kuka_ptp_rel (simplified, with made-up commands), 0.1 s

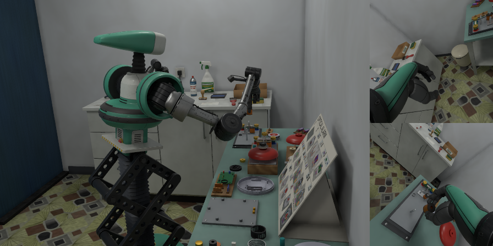R joints 58 31 -26 95 65 -93 -16, 555 -147 174, -3 -1 -100, 61 79 -3, 20, tips 15 30 124, 24 65 125, 6 66 125, -11 43 56, -22 42 51. L joints 15 49 23 127 57 -100 11, 431 365 192, 0 1 -100, -100 9 0, 30, tips 15 -24 125, 24 -69 126, 6 -69 125, -10 -41 66, -21 -39 59. Torso joints 238. Base. Camera -628 -1562 648, 48 83 -28, 86 -51 -7

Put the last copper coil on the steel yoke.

R: PTP_REL {A1 3.28, A2 -3.89, A3 -2.00, A4 -6.49, A5 0.96, A6 0.09, A7 -5.32}
R: GRIP(5.7)
